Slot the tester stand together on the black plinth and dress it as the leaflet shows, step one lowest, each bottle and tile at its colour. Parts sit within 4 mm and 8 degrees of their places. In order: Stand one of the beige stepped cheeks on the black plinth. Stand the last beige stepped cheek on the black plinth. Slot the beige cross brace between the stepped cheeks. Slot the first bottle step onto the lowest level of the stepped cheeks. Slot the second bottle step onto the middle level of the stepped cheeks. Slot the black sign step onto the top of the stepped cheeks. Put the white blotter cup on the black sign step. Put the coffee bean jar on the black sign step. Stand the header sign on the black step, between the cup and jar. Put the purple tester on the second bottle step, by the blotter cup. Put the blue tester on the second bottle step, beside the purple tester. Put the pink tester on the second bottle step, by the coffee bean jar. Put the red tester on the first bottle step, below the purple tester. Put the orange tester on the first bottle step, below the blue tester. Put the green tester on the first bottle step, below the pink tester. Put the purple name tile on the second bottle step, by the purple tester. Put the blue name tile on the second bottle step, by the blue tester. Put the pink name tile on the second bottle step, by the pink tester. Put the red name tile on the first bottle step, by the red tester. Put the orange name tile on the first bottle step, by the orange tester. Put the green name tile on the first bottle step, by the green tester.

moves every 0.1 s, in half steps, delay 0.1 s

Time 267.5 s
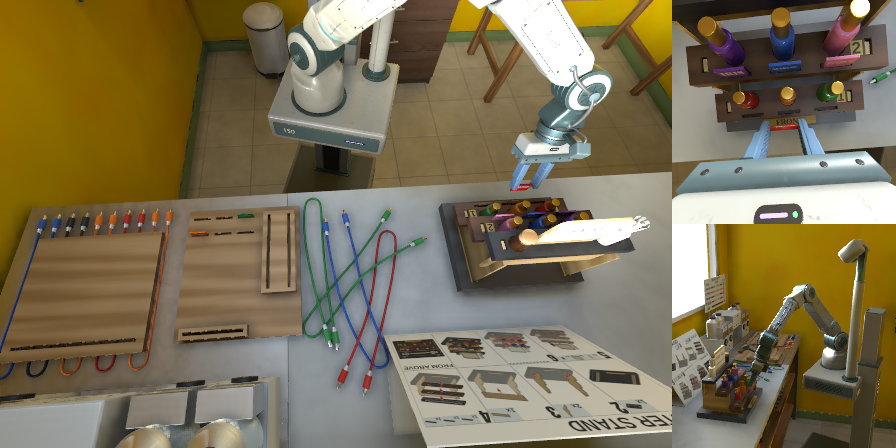C567 R619653341502594467400500494039e542558385

R565512477
R543518481
R522524489
R510524494
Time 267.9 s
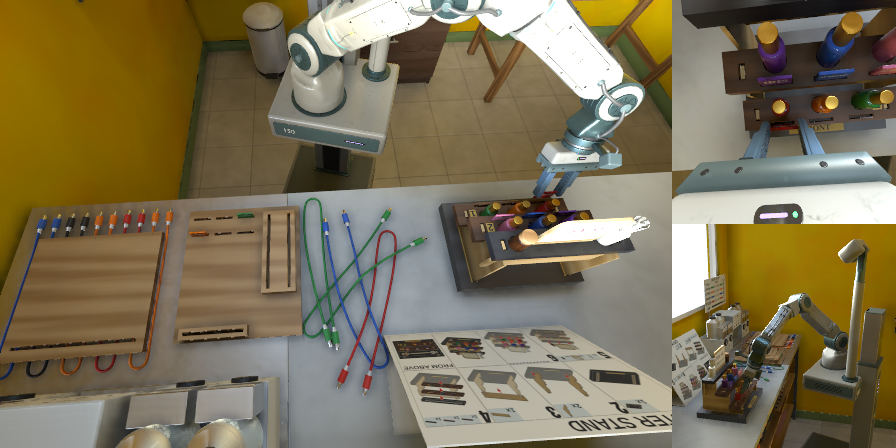C567 R629656337503594467400500493039e550567382

R502516499
hold
hold
hold
hold
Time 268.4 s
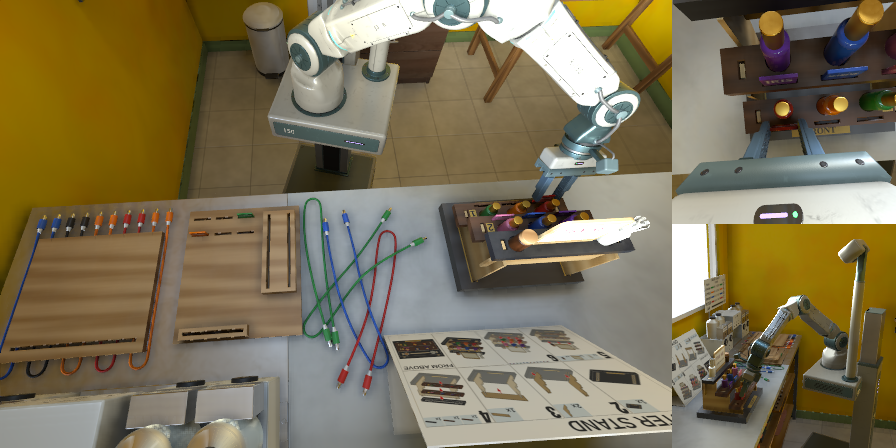C567 R630658337503594466400501493039e551568382

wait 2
R500506500499500502500
R498512499
R498516499
R498514499
R500514500
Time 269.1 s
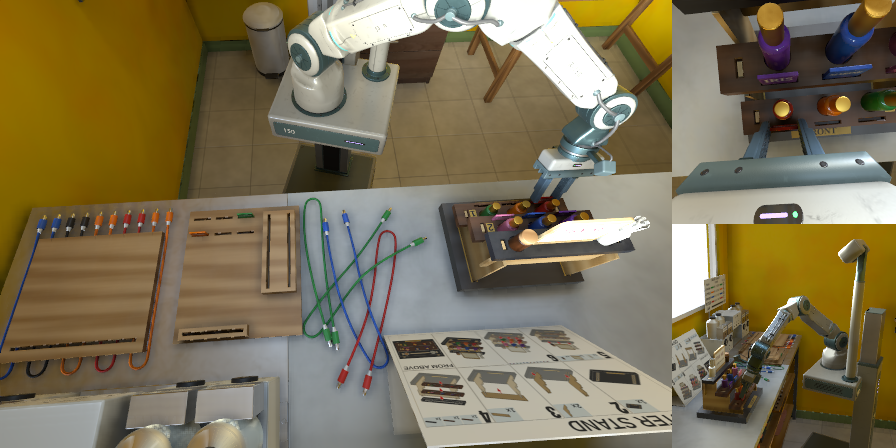C567 R630660337502594466400500493039e552569381

R500518500
R498518499
hold
hold
